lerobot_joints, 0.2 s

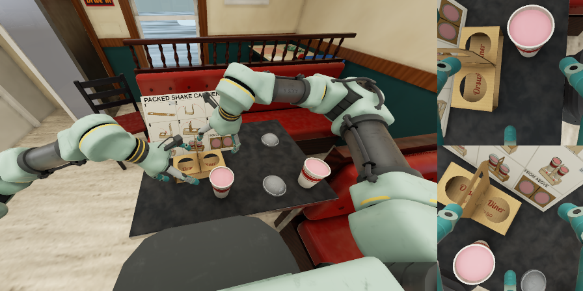R joints 96 31 -79 123 -144 116 -43, 489 -85 229, 44 8 -89, 8 -100 -5, 128, tips 0 -72 147, 63 36 147, -63 36 147. L joints 77 43 -69 134 -126 87 -81, 407 56 175, 20 -52 -83, -83 -53 14, 131, tips 0 74 147, 64 -37 146, -64 -37 146. Torso joints 349. Base. Camera 106 -13 566, 70 -12 -71, -17 -99 0
{"right_j1.pos": 96.1, "right_j2.pos": 30.9, "right_j3.pos": -79.2, "right_j4.pos": 122.8, "right_j5.pos": -143.6, "right_j6.pos": 116.4, "right_j7.pos": -43.0, "right_grip.pos": 90, "right_thumb_x.pos": 0.0, "right_thumb_y.pos": -71.8, "right_thumb_z.pos": 146.5, "right_index_x.pos": 62.5, "right_index_y.pos": 36.1, "right_index_z.pos": 147.2, "right_middle_x.pos": -62.8, "right_middle_y.pos": 36.4, "right_middle_z.pos": 147.2, "left_j1.pos": 76.6, "left_j2.pos": 43.1, "left_j3.pos": -68.6, "left_j4.pos": 133.8, "left_j5.pos": -125.7, "left_j6.pos": 87.1, "left_j7.pos": -81.5, "left_grip.pos": 92, "left_thumb_x.pos": 0.0, "left_thumb_y.pos": 73.7, "left_thumb_z.pos": 146.6, "left_index_x.pos": 63.6, "left_index_y.pos": -36.7, "left_index_z.pos": 146.5, "left_middle_x.pos": -64.0, "left_middle_y.pos": -36.6, "left_middle_z.pos": 146.4, "t1.pos": 349.1, "forward.pos": 0.0, "left.pos": 0.0, "turn_left.pos": 0.0}

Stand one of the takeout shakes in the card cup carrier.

{"right_j1.pos": 94.1, "right_j2.pos": 44.8, "right_j3.pos": -75.4, "right_j4.pos": 132.4, "right_j5.pos": -141.3, "right_j6.pos": 111.5, "right_j7.pos": -44.8, "right_grip.pos": 92, "right_thumb_x.pos": 0.0, "right_thumb_y.pos": -73.3, "right_thumb_z.pos": 146.1, "right_index_x.pos": 63.6, "right_index_y.pos": 36.9, "right_index_z.pos": 147.0, "right_middle_x.pos": -63.9, "right_middle_y.pos": 37.1, "right_middle_z.pos": 147.1, "left_j1.pos": 86.2, "left_j2.pos": 32.1, "left_j3.pos": -71.5, "left_j4.pos": 125.3, "left_j5.pos": -118.9, "left_j6.pos": 97.6, "left_j7.pos": -82.4, "left_grip.pos": 93, "left_thumb_x.pos": 0.0, "left_thumb_y.pos": 74.1, "left_thumb_z.pos": 146.5, "left_index_x.pos": 64.2, "left_index_y.pos": -37.0, "left_index_z.pos": 146.3, "left_middle_x.pos": -64.4, "left_middle_y.pos": -37.0, "left_middle_z.pos": 146.0, "t1.pos": 346.8, "forward.pos": 0.1, "left.pos": 0.2, "turn_left.pos": 0.0}
